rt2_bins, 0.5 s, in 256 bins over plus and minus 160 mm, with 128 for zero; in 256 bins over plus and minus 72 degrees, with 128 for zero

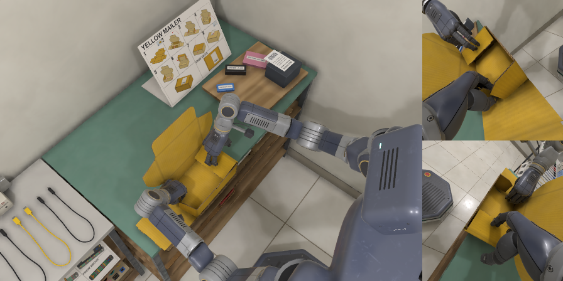R 543 -125 868, -1 -29 -96, 4 96 -29, 76, tips 15 3 125, 24 90 125, 7 98 125, -10 40 66, -22 39 59. L 570 101 797, 9 -1 -100, -3 100 -2, 0, tips 15 -47 123, 21 -61 124, 4 -60 125, -12 -60 122, -28 -60 109. Base. Camera 148 424 2039, 33 -41 -85, -78 -63 0

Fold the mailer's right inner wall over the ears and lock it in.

0 127 122 121 152 127 128 67 128 128 128 128 128 128 127 124 128 128 128 128 128 128 128 128 128 128 128 128 128 255 128 128 128 128 128 128 128 128 128 128 128 128 128 128 128 128 128 128
